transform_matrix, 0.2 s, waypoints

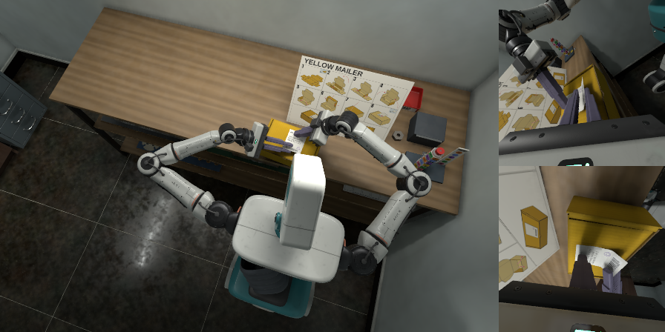R 472 65 890, 6 58 -81, -100 9 -1, 0. L 398 86 900, 23 -86 -45, -82 7 -57, 14. Base. Camera -93 45 2035, 31 14 -94, 31 -95 -4
right matrix: -0.064 -0.996 0.057 0.472 -0.810 0.085 0.580 0.065 -0.583 -0.009 -0.813 0.890; gripper: 0.000
left matrix: -0.526 -0.817 0.234 0.398 -0.499 0.074 -0.863 0.086 0.688 -0.571 -0.447 0.900; gripper: 0.014
base: 0.000 0.000 0.000

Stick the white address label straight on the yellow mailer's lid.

right matrix: -0.070 -0.996 0.052 0.472 -0.821 0.087 0.565 0.065 -0.567 -0.003 -0.824 0.883
left matrix: -0.531 -0.813 0.241 0.393 -0.497 0.069 -0.865 0.106 0.686 -0.579 -0.440 0.911
